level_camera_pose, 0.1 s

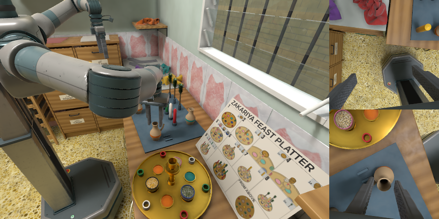R -48 517 625, 0 100 0, -97 0 25, 47. L -400 308 1082, 0 100 0, 51 0 -86, 128. Base. Camera 633, 0 57 82, 100 0 0
R488629406500600500403500525047 L400577520500600500551500414128 B500500500

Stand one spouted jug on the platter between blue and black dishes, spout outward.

R488633406500600500403500525047
